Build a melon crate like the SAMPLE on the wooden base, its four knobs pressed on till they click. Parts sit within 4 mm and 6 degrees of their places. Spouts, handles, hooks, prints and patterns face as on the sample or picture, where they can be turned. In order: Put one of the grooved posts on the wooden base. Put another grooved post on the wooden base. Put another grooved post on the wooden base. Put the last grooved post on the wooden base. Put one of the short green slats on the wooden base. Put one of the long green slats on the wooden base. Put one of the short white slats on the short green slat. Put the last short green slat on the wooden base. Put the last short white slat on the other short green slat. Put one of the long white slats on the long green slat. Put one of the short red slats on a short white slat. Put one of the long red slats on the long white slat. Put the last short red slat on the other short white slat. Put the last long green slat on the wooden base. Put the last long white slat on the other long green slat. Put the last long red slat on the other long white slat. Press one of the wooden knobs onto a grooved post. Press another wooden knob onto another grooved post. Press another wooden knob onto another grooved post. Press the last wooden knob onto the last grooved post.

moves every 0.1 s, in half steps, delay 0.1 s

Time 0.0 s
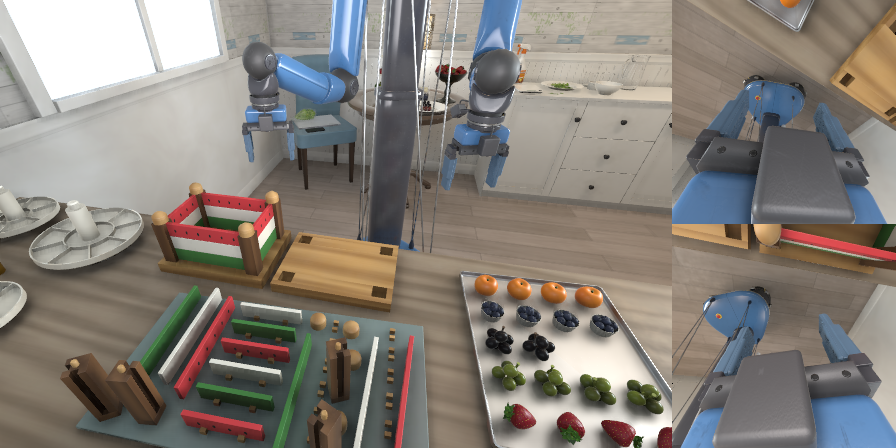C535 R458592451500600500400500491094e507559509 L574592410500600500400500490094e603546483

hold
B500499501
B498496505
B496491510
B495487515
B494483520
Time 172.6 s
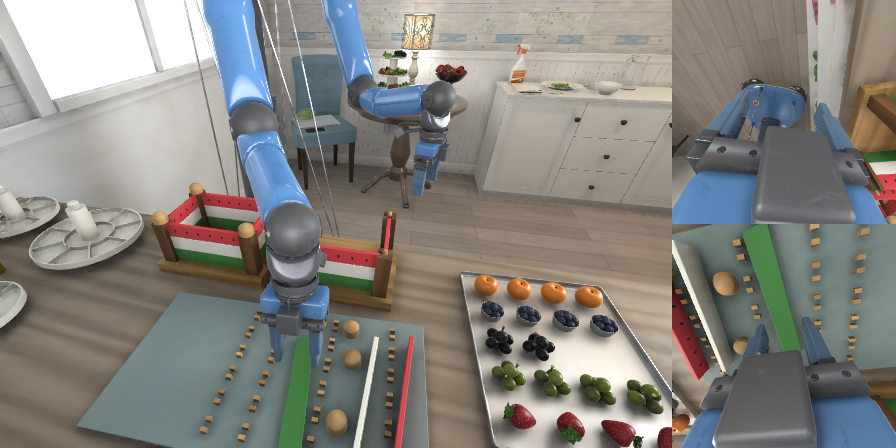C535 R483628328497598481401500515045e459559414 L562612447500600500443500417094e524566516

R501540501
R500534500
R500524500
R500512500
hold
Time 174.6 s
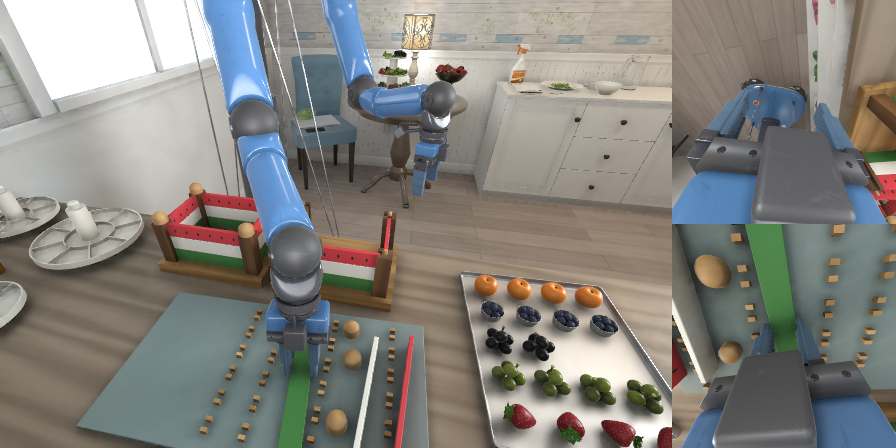C535 R483637329498598481400500507034e459557413 L562612447500600500444500417094e524566516

R500428500 L503454452500500500460
R499410501 L503448443
R500402500 L503456452497500500460
R506406500 L501472467493498501460
R527414496 L499484482483496506468
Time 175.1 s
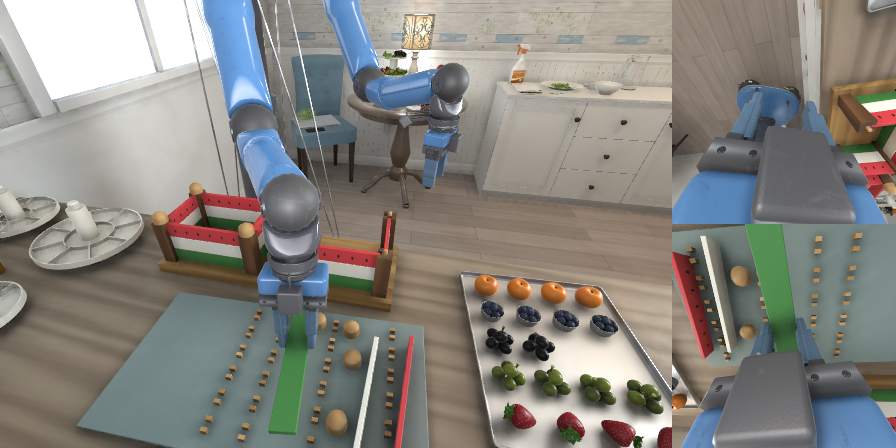C535 R484614329499598481400500507034e458560416 L562601434500600499444499417051e527558505

R554424491 L499490487475492509500
R575434487 L500494489469490511500
R589444484500498500500 L500496489466490511500
R596450483 L499496490466490511500
R596452486 L497494489466490511500
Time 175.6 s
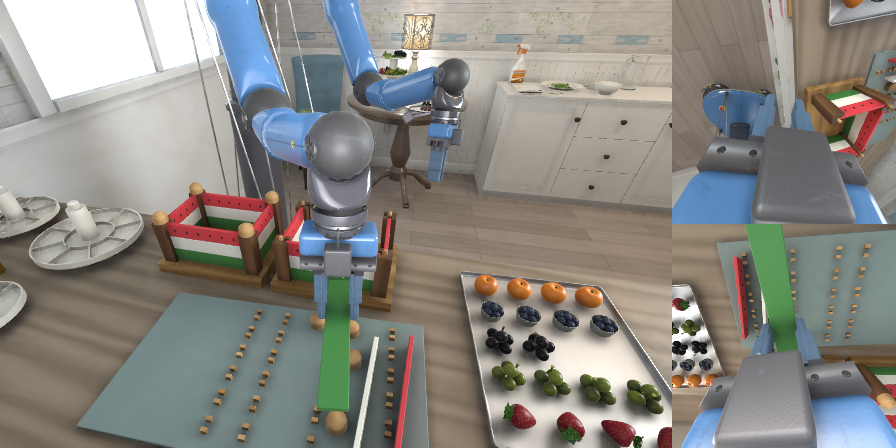C535 R502596326498598481400499506034e467551409 L562599430492596472452472417027e528562512

R596454497 L497492489466490511500
R593460514 L499492490466490511500
R585470542499498499500 L499492490466490511500
R574480568 L500492489466490511500
R561490586 L499490490466490511500
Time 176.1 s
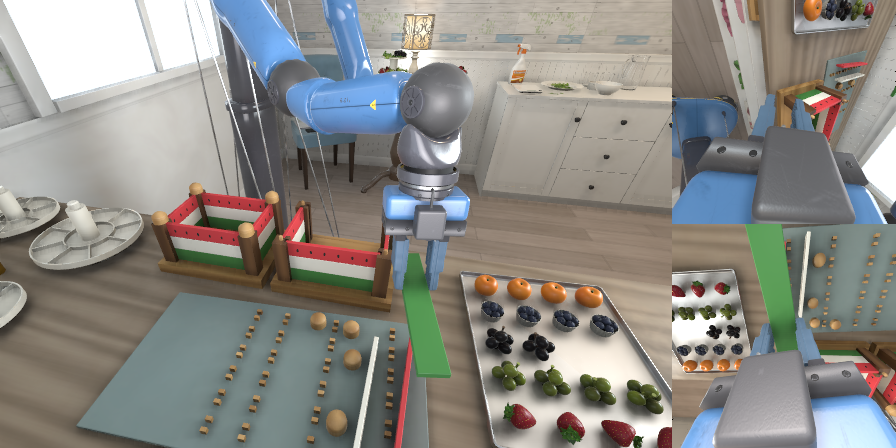C535 R528586331499598481400500505034e482539406 L562597426487580442464442427027e525569523

R551496593 L499490490466490511500
R547500598 L499490490466490511500
R547500598501498501500 L500490492466490511500
R548500596 L500488492465490510500
R548500596 L500490492465490510500
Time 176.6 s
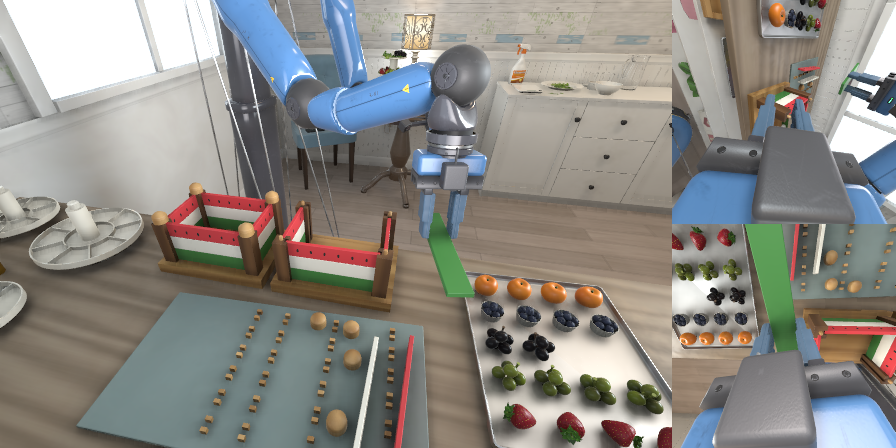C535 R543585360499598481400500504034e488551424 L562593423487553416479416450027e520575534

R547500598501498499500 L501490493466490511500
R547500598 L501488493466490511500
R548500596 L500488492466490511500
R547502595 L499490493466492511500
R543508588 L501488493466492511500
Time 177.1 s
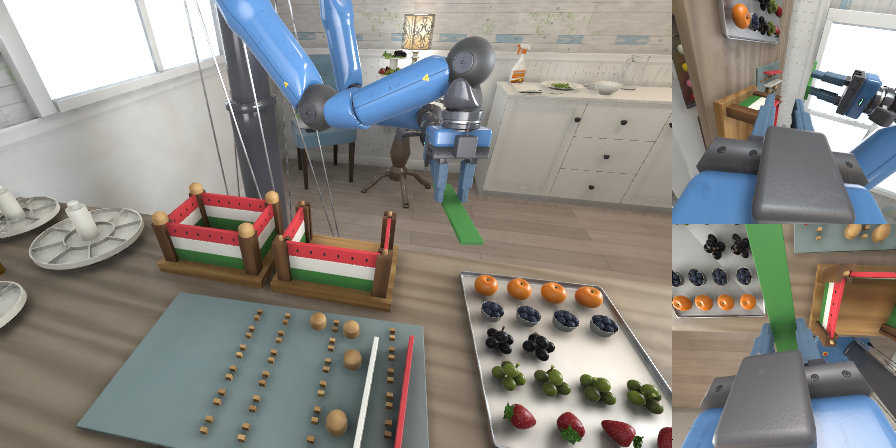C535 R556585387499598481400500504034e493556437 L562591421491522403492403479027e516577540

R537516574 L503490494466490511500
R523522545 L501498496475492509500
R509526520 L500506497483494506500
R503518506 L500504497490496504500
hold
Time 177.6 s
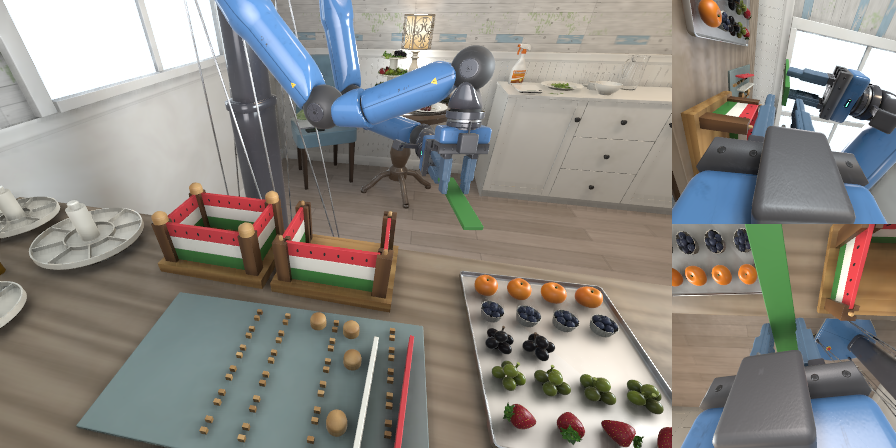C535 R562590399499598481400500504034e494557443 L563591420497501400500400499027e515577540

hold
hold
hold
hold
L500498500
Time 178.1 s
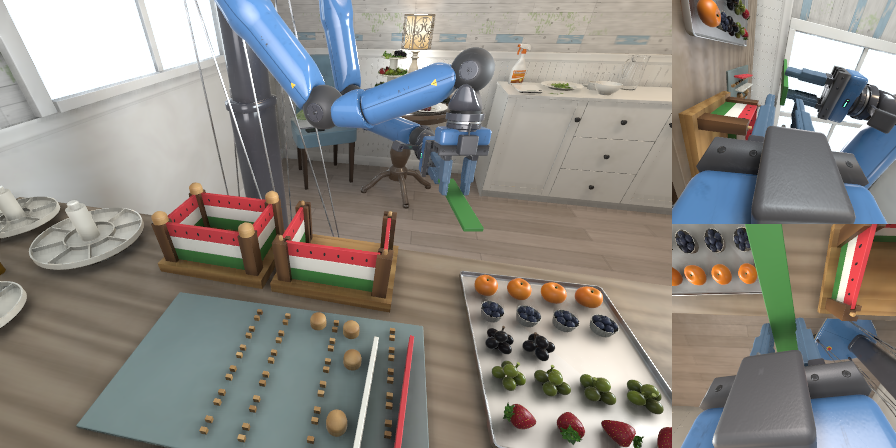C535 R562590399499598481400500503034e494557443 L563590420497500400500400500027e515577540

hold
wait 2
L499498487
L499500470500502500500
L499500465
L499500465
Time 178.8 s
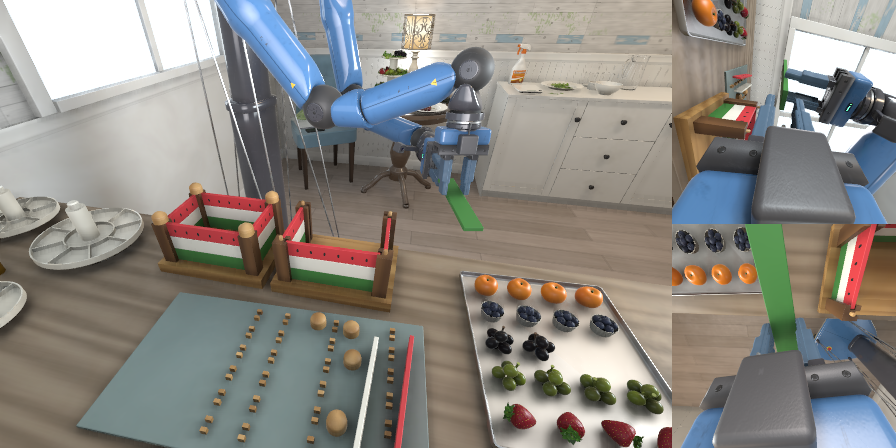C535 R562590399499598481400500503034e494557443 L563590416496500400500400500027e517576538

L499500470
L499498479
L499498490
hold
L499500501
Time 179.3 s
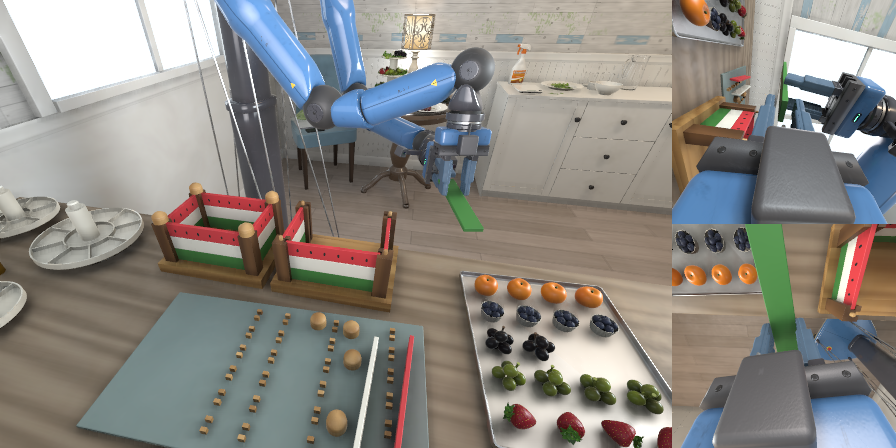C535 R562590399499598481400500503034e494557443 L562590410496500400500400500027e519574532

L500500500500500500473
L500500500
hold
hold
hold
hold
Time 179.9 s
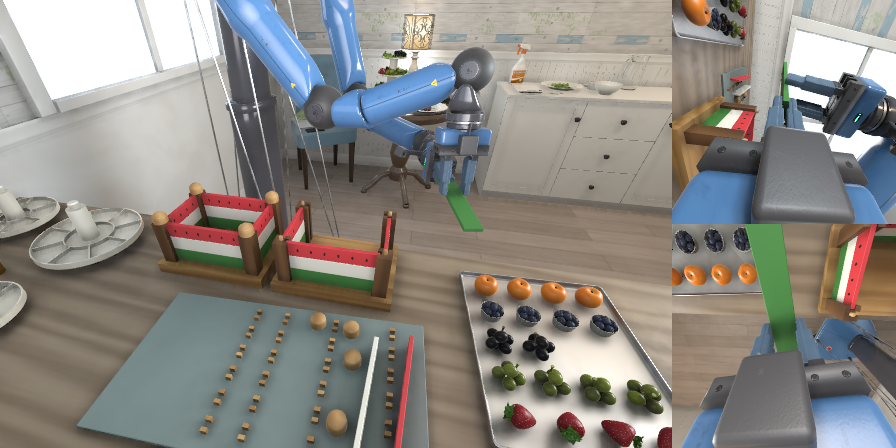C535 R562590399499598481400500503034e494557443 L562590410496500400500400500007e519574532

hold
hold
R500500500499500499518
hold
L500498500500500500500
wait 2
L499500501
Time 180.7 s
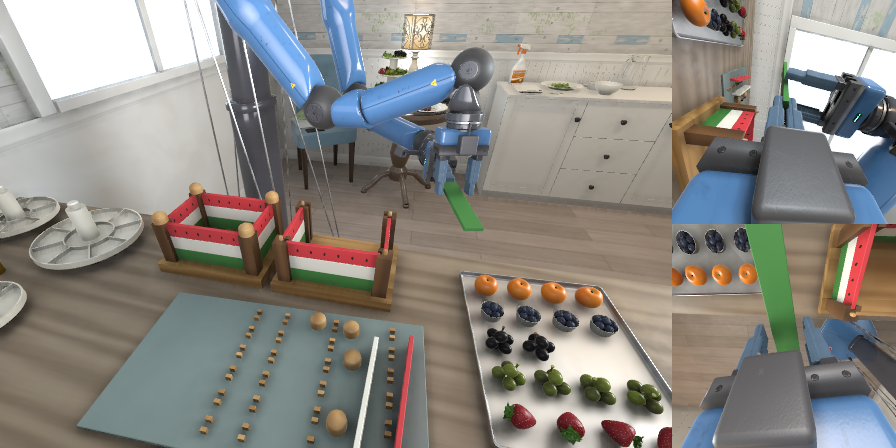C535 R562590399500598481400500503052e494557443 L562590410496500400500400500007e519574532

R500498503 L499500501501500518500
R499498507499500501500 L500500500501500552500
R499500507 L500498500503500574500
L500498500503500579500
L499500501504500581500
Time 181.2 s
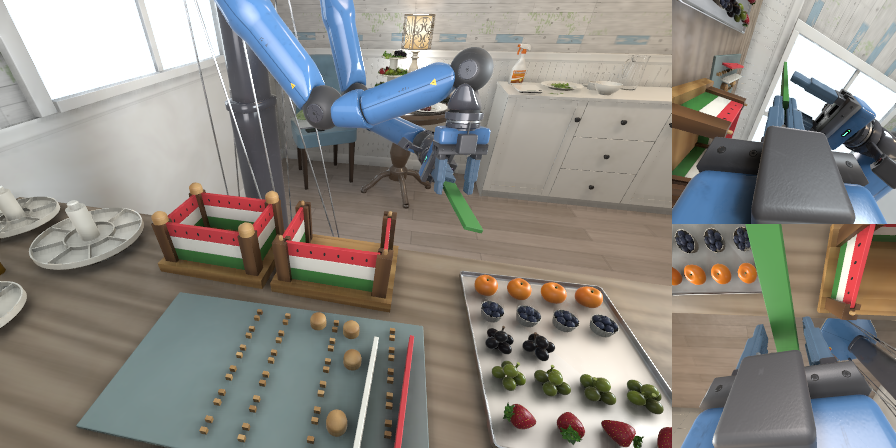C535 R562590400499598480400500503052e494558444 L562590410496500400533406499007e519574532

L499500501504500581500
L500500500503500582500
L500498500503500582500
L500498500504500581500
L500500500504500581500
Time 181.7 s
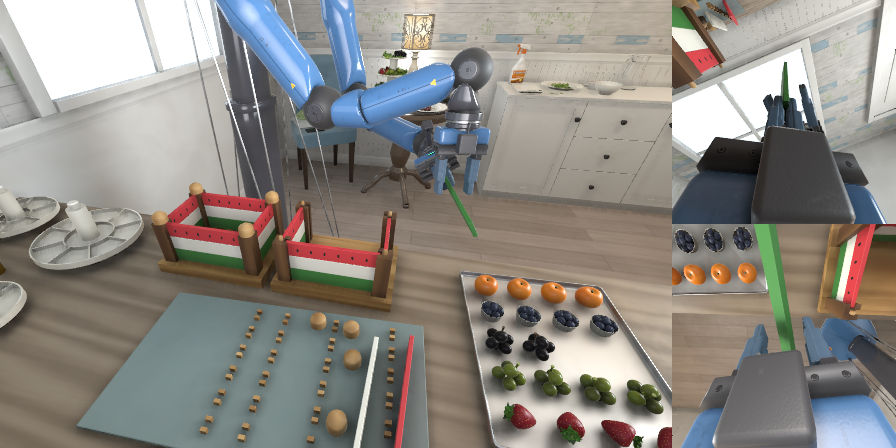C535 R562591400499598480400500503052e494558444 L562590410496500400590457496007e519574532

L500500500503500562500
L499498501501500530500
hold
hold
hold
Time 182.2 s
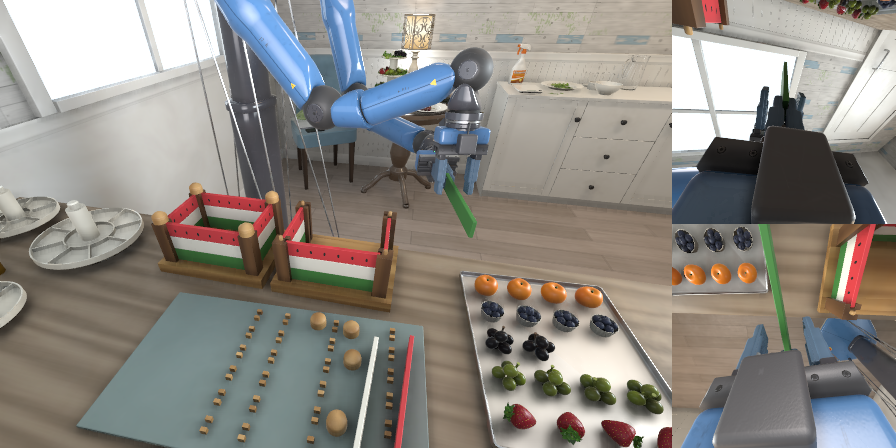C535 R562591400499598480400500504052e494558444 L562590410496500400600500496007e519574532

R499498501 L500500500
R499496501500502497460
R499498501500502497460
R499500501500500500460
R500500500500500500460
R500498500500500500466
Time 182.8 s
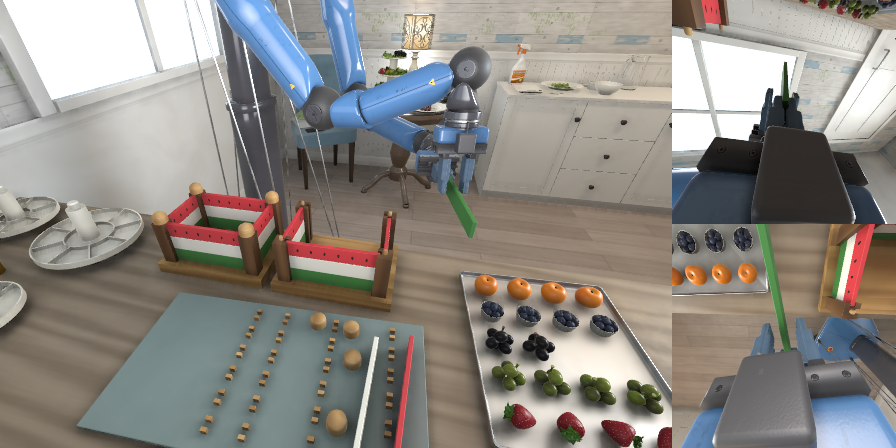C535 R562590400500598480400501504026e493558444 L562590410496500400600500496007e519574532

hold
hold
hold
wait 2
L500498500500498500517
hold
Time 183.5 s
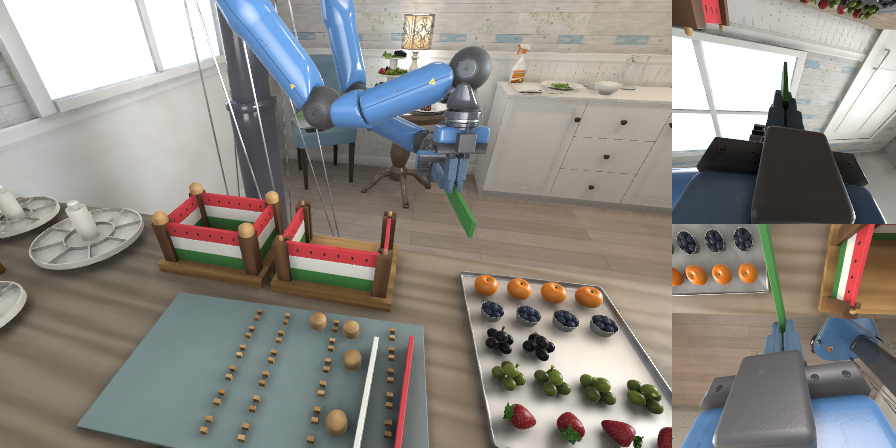C535 R562590400500598480400501504007e493558444 L562590410496500400600500496007e519574532

hold
hold
hold
hold
L500500511
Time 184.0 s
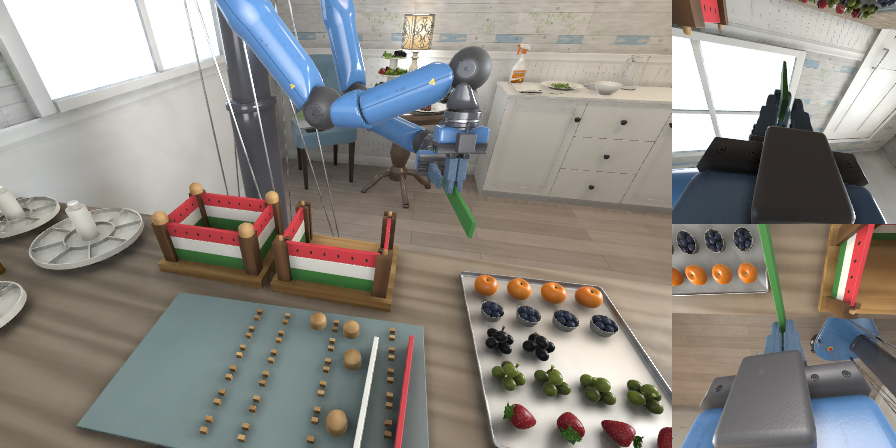C535 R562590400500598480400501504007e493558444 L562590410497500400600500497024e519574532

L500500528
L503500551
L504498575
L504498592
L503500599
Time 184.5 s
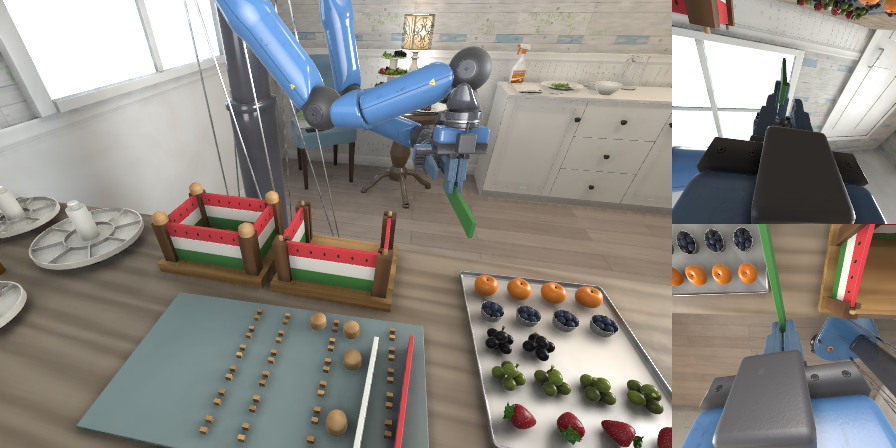C535 R562590400500598480400501504007e493558444 L563590423497500400600500497024e515577541

L503500602
R500500500 L504498600
L506498599
L506500602
L506500602
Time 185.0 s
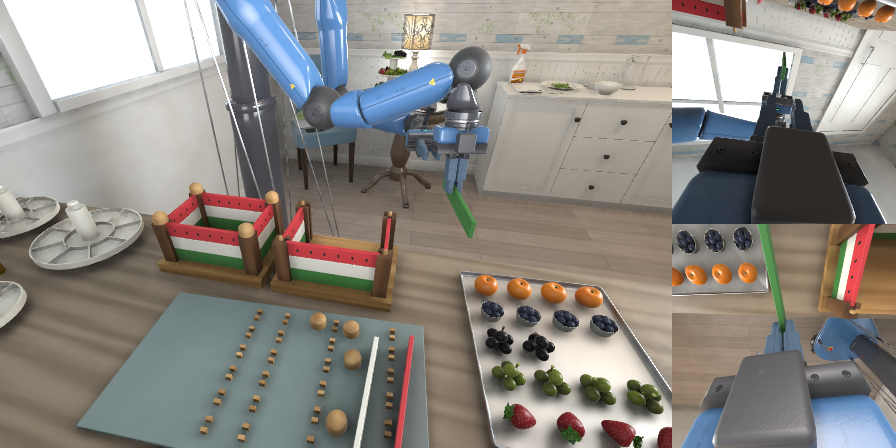C535 R562590400500598480400501504007e493558444 L564590452497501400600500497024e503580556

L504498600
L504498598
L504500595
L504500578
L504498555
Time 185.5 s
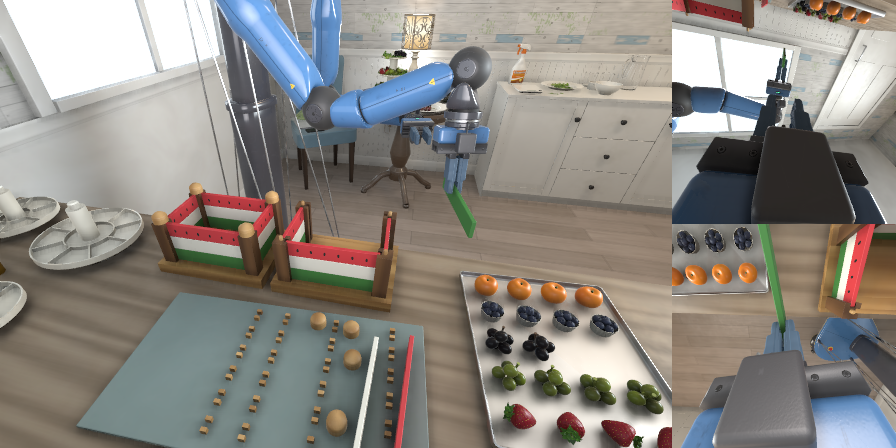C535 R562590400500598480400501504007e493558444 L565590479497501400600500497024e492579561

L503498531
L500500511
hold
L500500500
hold
R500494500 L500494500
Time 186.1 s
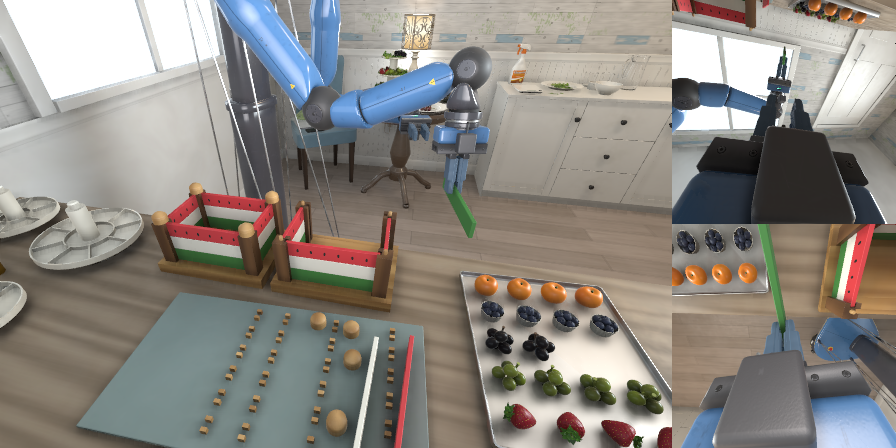C535 R562590400500598480400501504007e493558444 L565590485497500400600500497024e490579560

R500484500e500484500 L500484500e503484500
R500474500e499472501 L500474500e503472500
R499474501e499474501 L500474500e503472500
R499486501e499486501 L499486501e501486499
hold
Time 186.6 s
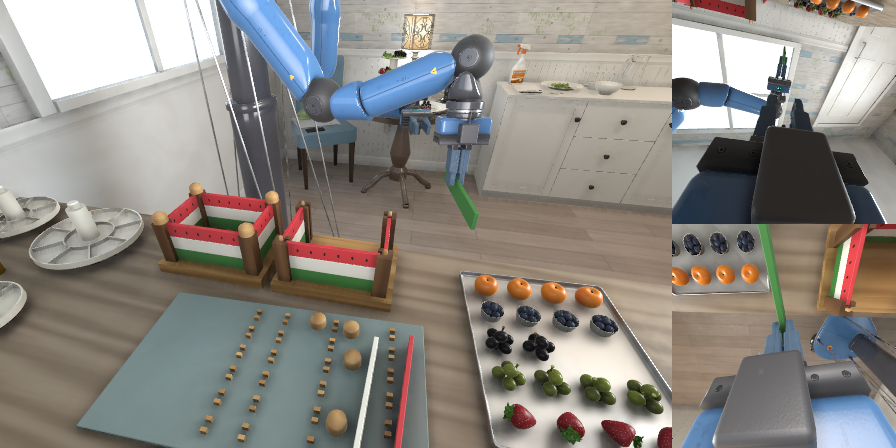C535 R562585400500598480400501504007e493553444 L566585485497500400600500497024e490575560

R500500500 L500500500
hold
hold
R480498494
R459498487
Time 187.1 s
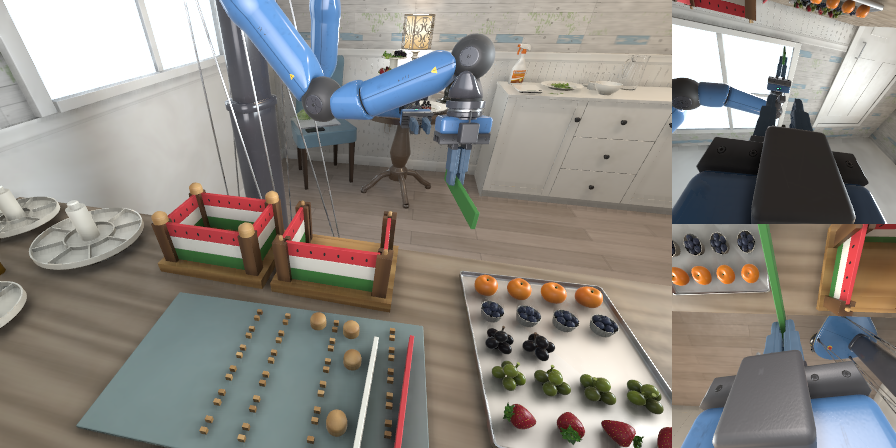C535 R562585400500598480400501504007e493553444 L566585485497500400600500497024e490574560

R438500480500498500500
R422500476500494500500
R424504486500484500500
R436506499500474500500
R448508507499468501500
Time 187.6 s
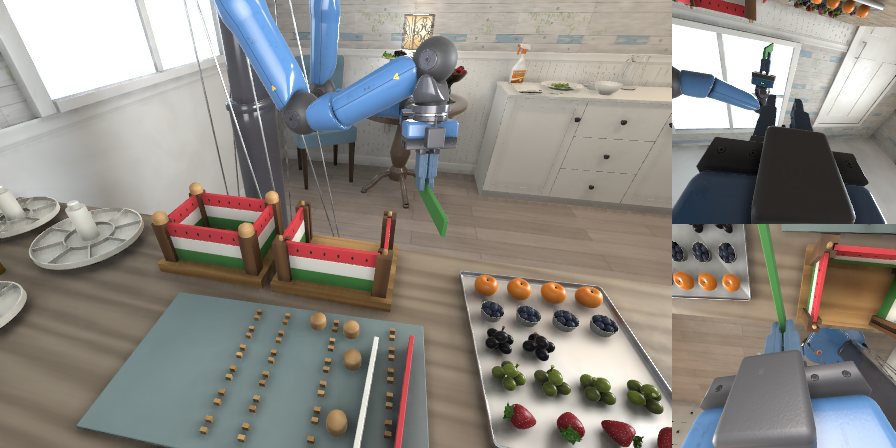C535 R543586395503598480400502495007e481561444 L565585485497500400600500497024e490574560

R455508511500466503500
R458508514500464503500
R456510516500464500500
R458510517500464500500
R459510518500464500500
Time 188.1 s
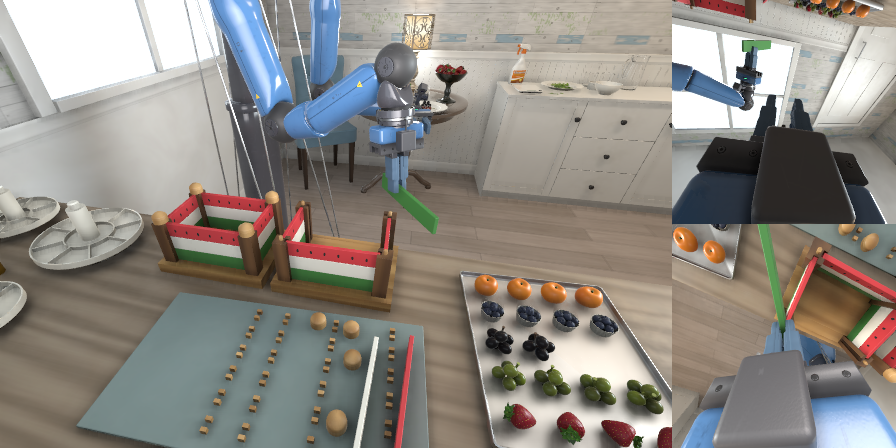C535 R531588399509598482408501462007e469568449 L566585485497500400600500497024e490574560

R459510518500466500500
R459510518501466501500
R459510518500464503500
R458510520499464501500
R458510520500464500500
